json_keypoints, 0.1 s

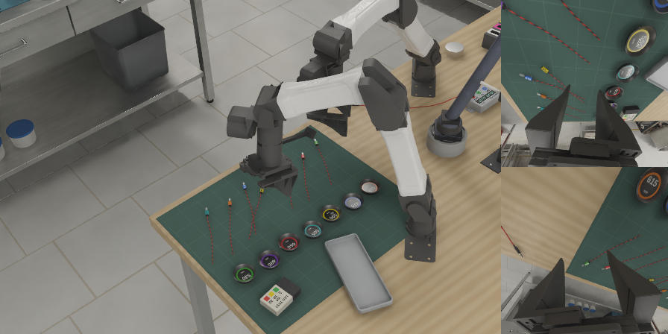R 261 53 95, 1 -2 -100, 2 100 -2, 75. L 390 283 76, 5 20 -98, -71 70 11, 48. Camera 174 1336 1187, 19 -69 -69, -98 -20 -7
{"right": {"points": [259.2, 56.3, 214.5, 259.9, 6.0, 95.7, 262.0, 100.9, 93.4]}, "left": {"points": [384.1, 259.2, 193.6, 365.7, 306.6, 79.7, 413.8, 259.0, 72.5]}}

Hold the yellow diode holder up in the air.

{"right": {"points": [259.2, 56.4, 214.5, 259.9, 6.0, 95.7, 261.9, 101.0, 93.4]}, "left": {"points": [398.2, 243.3, 187.7, 379.3, 291.0, 74.5, 430.3, 252.9, 68.1]}}
